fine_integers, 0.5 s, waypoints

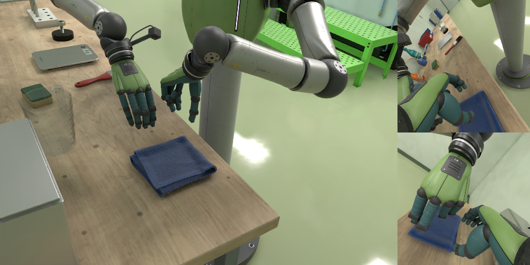R 567 -27 1032, 6 17 -98, 67 73 17, 56, tips 15 11 124, 21 83 126, 4 82 125, -12 83 121, -27 85 110. L 500 48 1028, 12 3 -99, 53 84 9, 56, tips 15 -11 124, 24 -82 126, 7 -83 125, -10 -40 66, -21 -39 60. Camera 1219 337 1511, -77 -26 -58, -36 93 5
56688,-2653,103166,-11260,-29173,-2821,5635,1468,1113,12425,2087,8257,12558,404,8240,12540,-1248,8260,12149,-2735,8470,10958,50046,4831,102808,8526,29133,988,5608,1467,-1145,12441,2407,-8247,12557,650,-8260,12495,-982,-3980,6576,-2123,-3889,5965

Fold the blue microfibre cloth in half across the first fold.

55020,-4633,108281,-12614,-28697,-1383,5666,1476,1042,12462,2036,8325,12553,417,8191,12487,-1300,8244,12133,-2733,8487,10955,56022,12246,107862,5955,30367,432,5630,1466,-1156,12442,2411,-8239,12560,577,-8300,12497,-986,-4013,6544,-2098,-3878,5972
